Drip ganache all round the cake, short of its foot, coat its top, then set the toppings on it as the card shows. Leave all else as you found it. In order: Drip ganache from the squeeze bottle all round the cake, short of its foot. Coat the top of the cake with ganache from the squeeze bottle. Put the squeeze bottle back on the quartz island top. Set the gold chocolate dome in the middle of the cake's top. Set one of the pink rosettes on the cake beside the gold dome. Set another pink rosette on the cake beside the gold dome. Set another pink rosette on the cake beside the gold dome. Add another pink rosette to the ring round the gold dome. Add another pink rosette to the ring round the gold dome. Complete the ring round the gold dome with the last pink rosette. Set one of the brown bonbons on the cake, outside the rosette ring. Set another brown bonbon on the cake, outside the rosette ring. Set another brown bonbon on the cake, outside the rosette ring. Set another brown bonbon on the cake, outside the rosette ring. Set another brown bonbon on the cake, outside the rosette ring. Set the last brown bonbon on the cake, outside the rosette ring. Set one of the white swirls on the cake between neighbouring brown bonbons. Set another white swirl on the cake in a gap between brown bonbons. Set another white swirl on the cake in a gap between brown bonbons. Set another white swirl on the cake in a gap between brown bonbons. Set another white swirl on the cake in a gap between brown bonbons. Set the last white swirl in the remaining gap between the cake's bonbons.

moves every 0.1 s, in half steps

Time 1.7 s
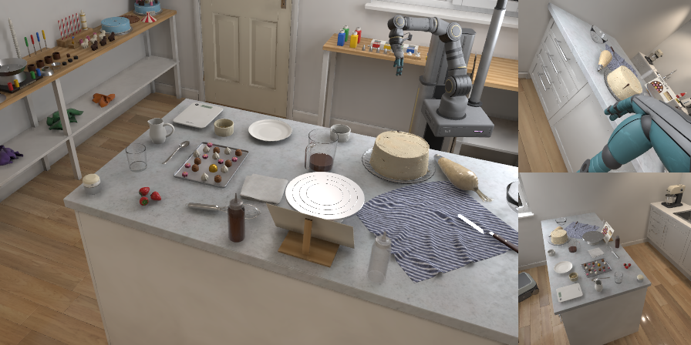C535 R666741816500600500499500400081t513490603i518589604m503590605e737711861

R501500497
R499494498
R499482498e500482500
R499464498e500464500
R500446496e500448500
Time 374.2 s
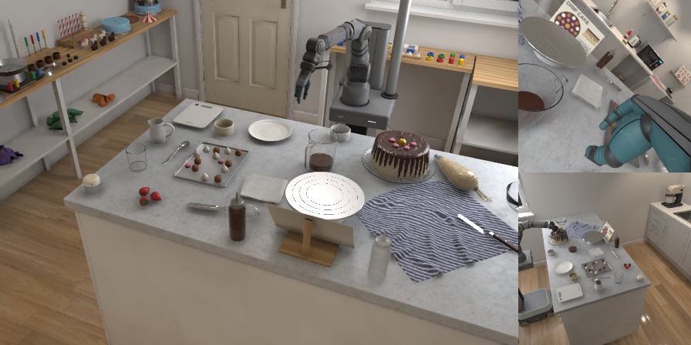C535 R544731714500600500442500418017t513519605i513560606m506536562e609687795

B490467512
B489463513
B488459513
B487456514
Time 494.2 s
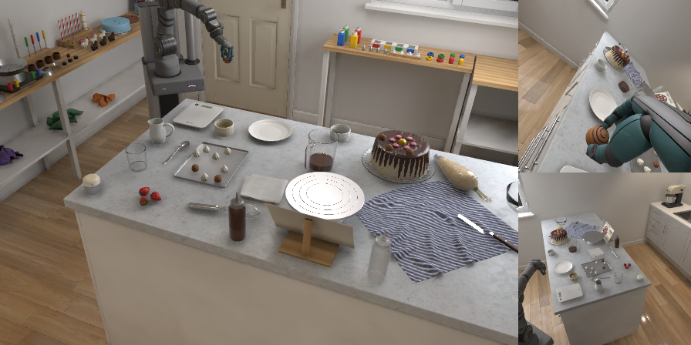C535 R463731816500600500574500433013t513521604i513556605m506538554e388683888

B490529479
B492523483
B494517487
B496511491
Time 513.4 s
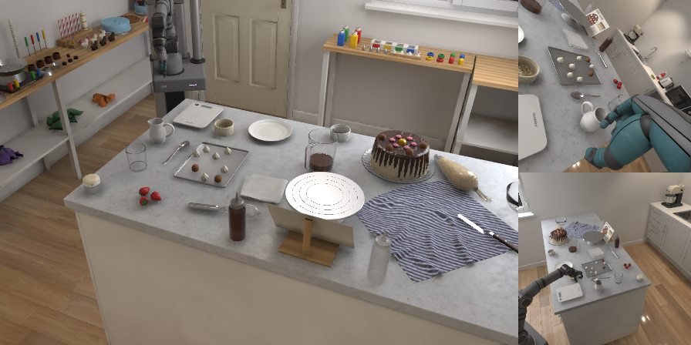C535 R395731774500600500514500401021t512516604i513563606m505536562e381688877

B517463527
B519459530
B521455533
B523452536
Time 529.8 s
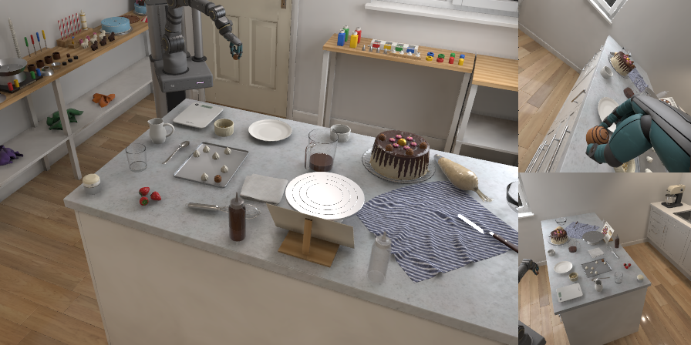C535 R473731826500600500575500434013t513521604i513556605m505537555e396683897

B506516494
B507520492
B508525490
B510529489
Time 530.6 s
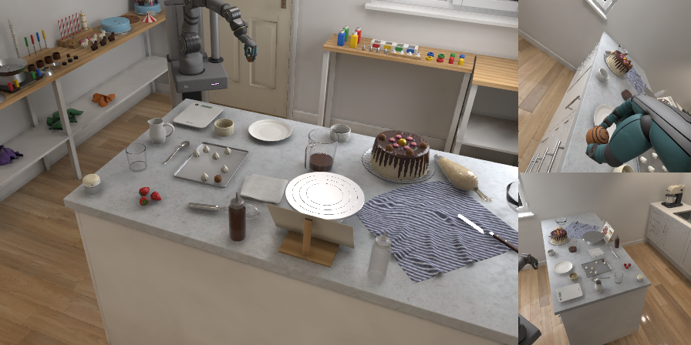C535 R492731819500600500571500430013t513521604i513556605m505537555e420683894

B517547481
B518551480
B519554479
B520557477
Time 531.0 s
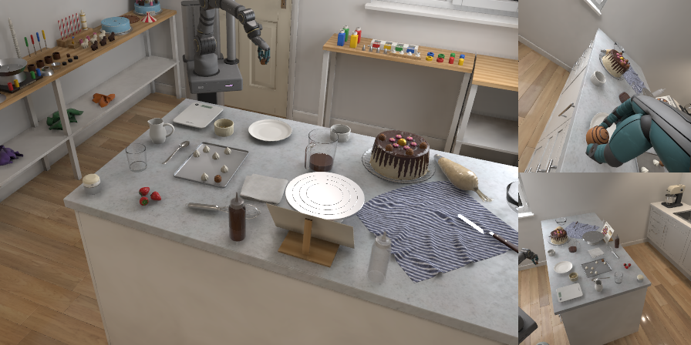C535 R508731812500600500567500426013t513521604i513556605m505537555e440683891

B521560476
B522562475
B523564475
B524566474
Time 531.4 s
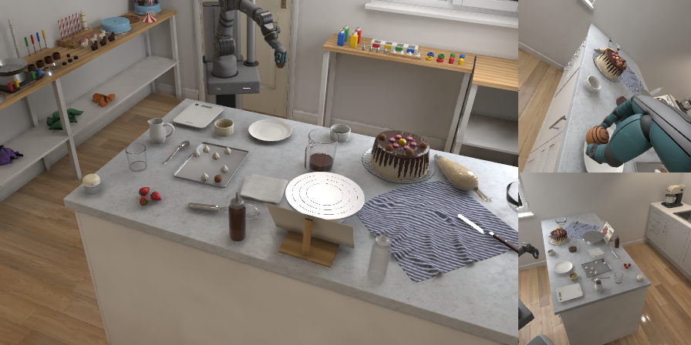C535 R527731801500600500561500421013t513521604i513556605m505537555e465683885

B524568473
B525570473
B525571472
B526571472
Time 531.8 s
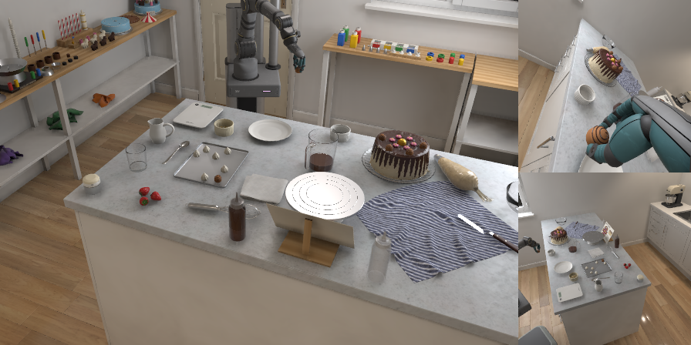C535 R548731788500600500555500416013t513521604i513556605m505537555e493683876

B526572471
B526573471
B526573471
B526572472
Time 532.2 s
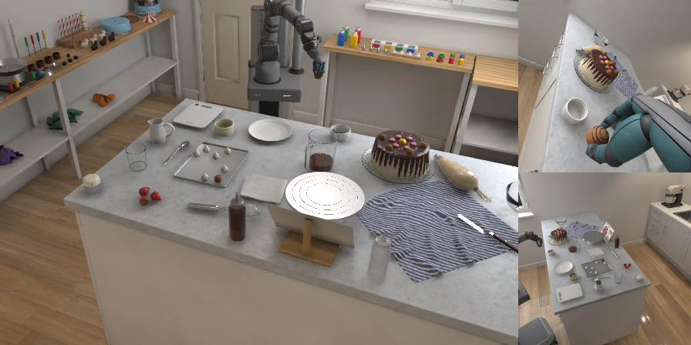C535 R569731772500600500547500412013t513521604i513556605m505537555e521683865

B526572472
B526572472
B525571472
B525569472
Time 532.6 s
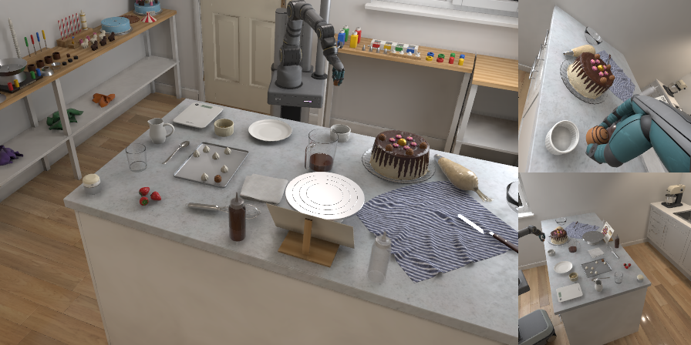C535 R588731754500600500540500408013t513521604i513556605m505537555e548683851

B524567473
B524566474
B523564475
B522562476
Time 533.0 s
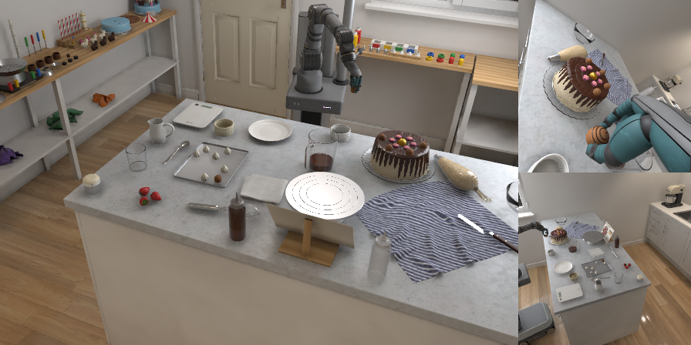C535 R604731737500600500533500405013t513521604i513556605m505537555e572683836

B521559477
B520556478
B519553479
Rt500505499i501493498 B518551480
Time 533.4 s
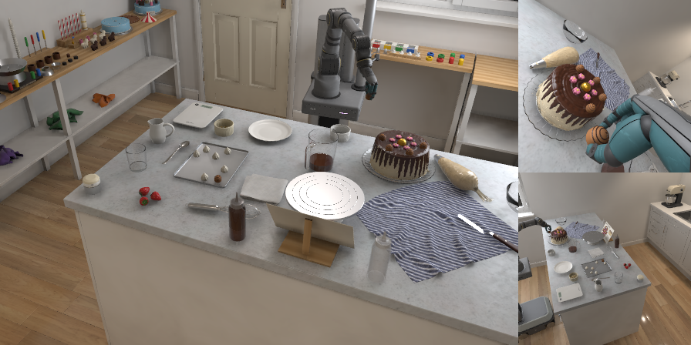C535 R616731721500600500526500403013t513521604i513556605m505537555e591683823

B517548481
B515544482
B514540484
B512536486
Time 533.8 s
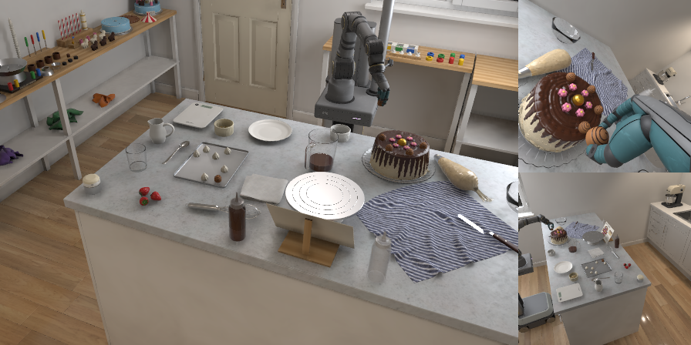C535 R625731708500600500521500402013t513520604i514555605m505537555e606683811

B511532488
B510528489
B508524490
B506520492
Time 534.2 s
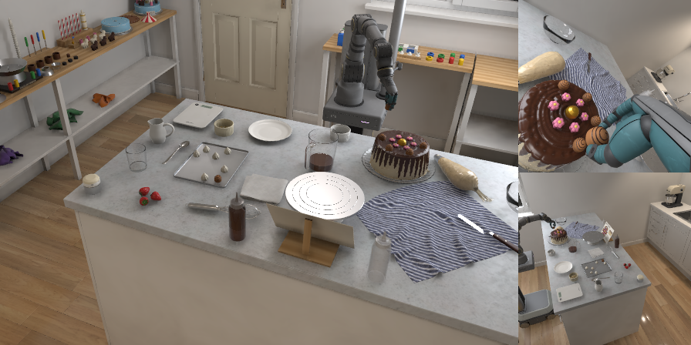C535 R631731699500600500518500402013t513520604i514555605m505537555e615683803

B505515494
B504511496
B502506497
hold
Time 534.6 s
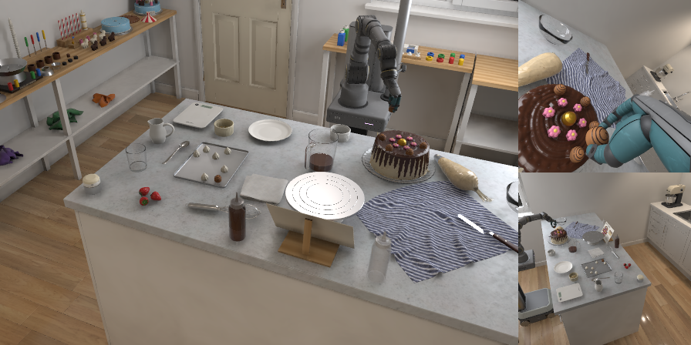C535 R633731696500600500516500401013t513520604i514555605m505537555e618683799

hold
hold
hold
R517504499500498500500
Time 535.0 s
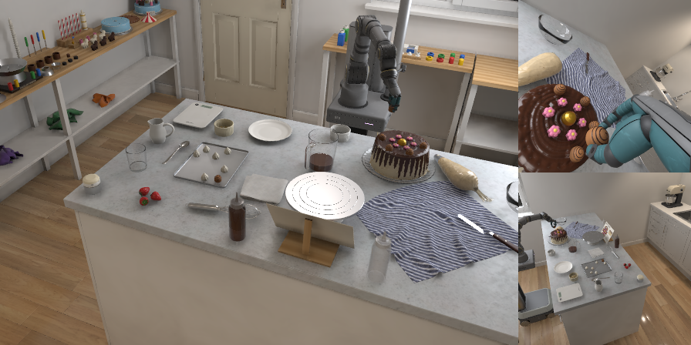C535 R633731696500600500516500401013t513520604i514555605m505537555e618683799

R537510499500496500500
R566520497500490500500
R588530496500486500500
R601542495500482500500
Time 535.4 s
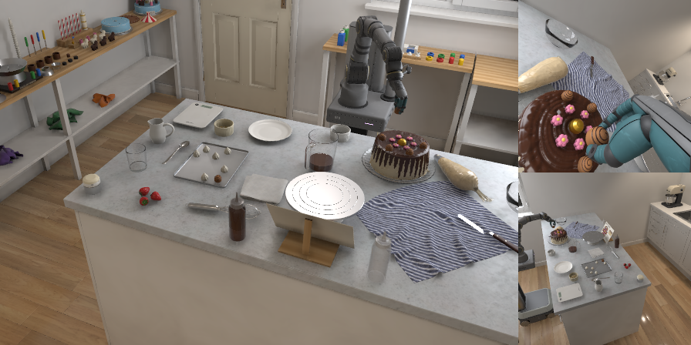C535 R641734695500600500520500402013t513520604i514555605m505537555e619684798

R605554495500480500500
R599570495500480500500
R586584497500482500500
R558596498
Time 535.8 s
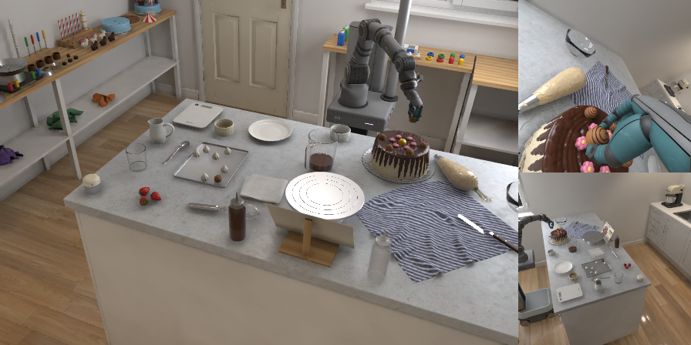C535 R657744695500600500530500405013t513520604i514555605m505537555e622686793

R532596499
R513582501
R503562501
R500538500
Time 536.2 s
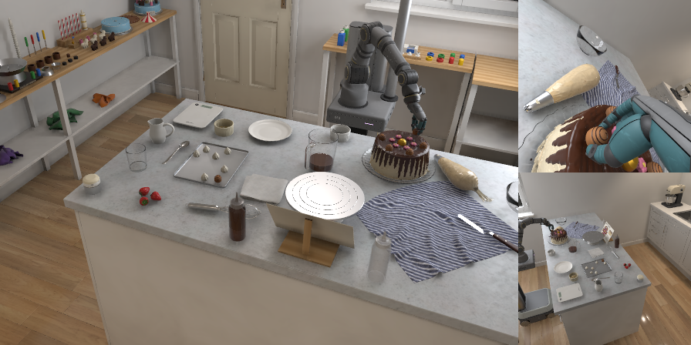C535 R661757694500600500533500405013t513520604i514555605m505537555e623687789

R498520501
hold
hold
hold
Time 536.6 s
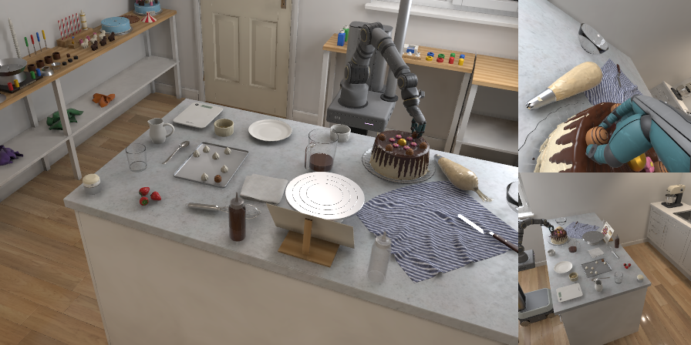C535 R661760694500600500533500405013t513520604i514555605m505537555e624688788

hold
hold
hold
R496498500
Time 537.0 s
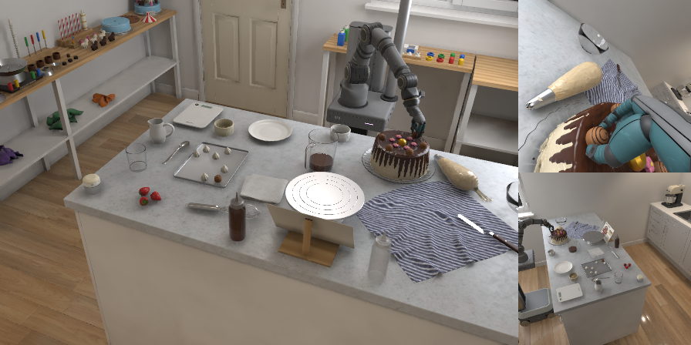C535 R661760694500600500533500405013t513520604i514555605m505537555e624688788

hold
hold
hold
R498500501t501505499i500496499
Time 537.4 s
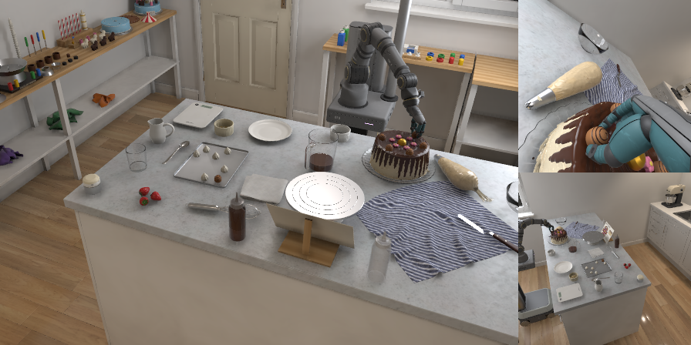C535 R661760694500600500533500405013t513520604i514555605m505537555e623688788

Rt500502500i500499500
Rt500499500i500501500
R498498501t500498500i500501500
R498486501t500498500i500502500
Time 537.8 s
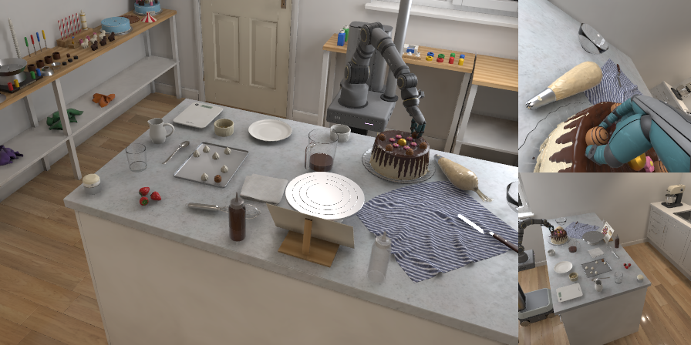C535 R661760694500600500533500405016t513519604i513557605m505537555e624688788

R496468500t500498500i500502500
R485442500t500497500i500503500
R467422499499502498500t500498500i500504500m500499503
R432418500500508500500t500499500m500500505
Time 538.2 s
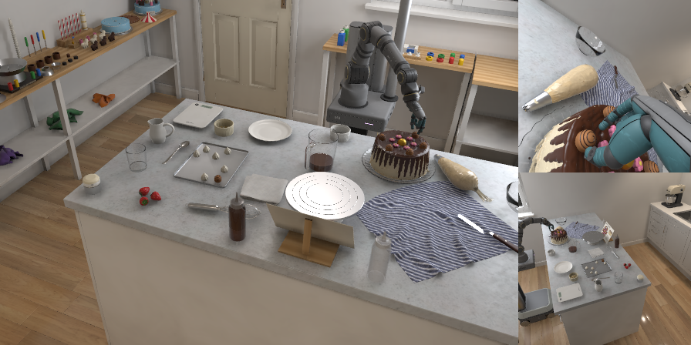C535 R659753694500600500532500405019t513516604i513560605m505537555e623687790

R398426502500514500500m500499506
R372440502500522500500m500500505
R358450502502528499500
R352460502500532500500
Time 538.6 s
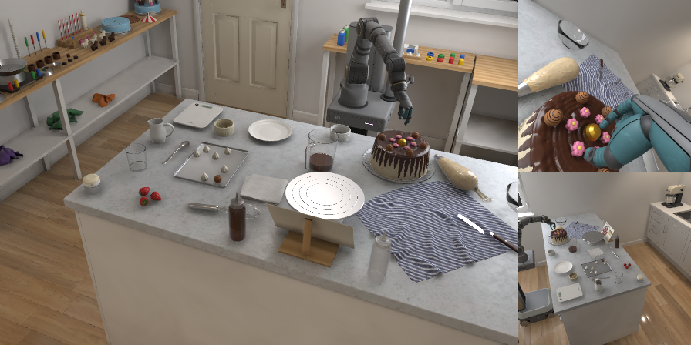C535 R642743695500600500523500403020t513516604i513562605m505536561e619684796

R350464501500536500500m500500501
R348470502500538500500
R348472502500540500500
R348476502500542500500
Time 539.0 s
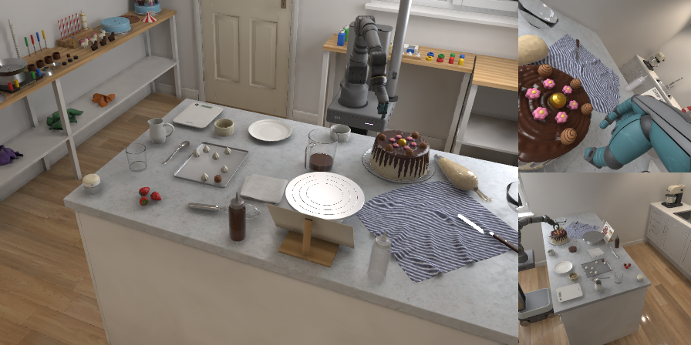C535 R619738695500600500503500400020t513516604i513562605m505536562e616683799

R348478502500542500500
R348480502500542500500
R345482501501540502500
R345484501501538502500
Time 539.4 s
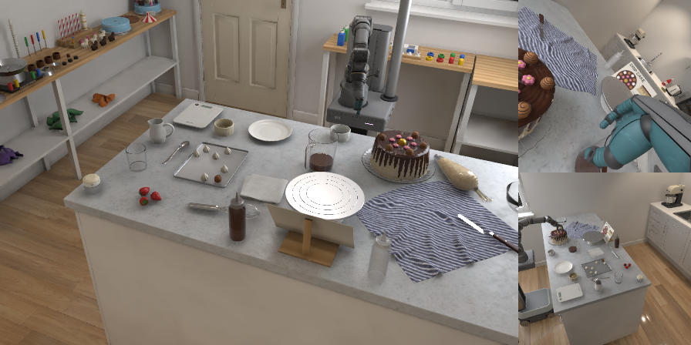C535 R596734695501600500481500402020t513516604i513562605m505536562e613684798

R348484502501536502500
R354486502500532500500
R363488502500528500500
R385490503500520500500
